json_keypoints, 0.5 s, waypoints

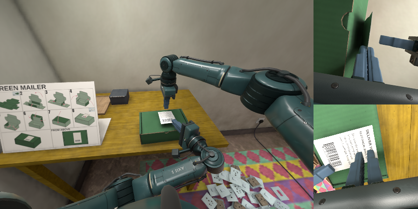R 554 4 916, 2 2 -100, 97 23 2, 7. L 474 -40 880, 85 51 -12, 15 -1 99, 0. Base. Camera 117 9 1233, 81 8 -58, 10 -100 0
{"right": {"points": [551.8, 2.1, 1036.3, 540.5, 1.0, 916.0, 567.2, 7.4, 916.6]}, "left": {"points": [371.8, -101.8, 894.1, 475.2, -40.3, 889.8, 472.3, -40.0, 869.9]}, "base": [0.0, 0.0, 0.000]}

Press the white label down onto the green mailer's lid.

{"right": {"points": [551.7, 2.3, 1022.6, 539.9, 1.1, 902.3, 567.8, 7.8, 902.9]}, "left": {"points": [369.3, -101.6, 891.1, 472.7, -40.1, 885.1, 469.9, -40.6, 865.3]}}
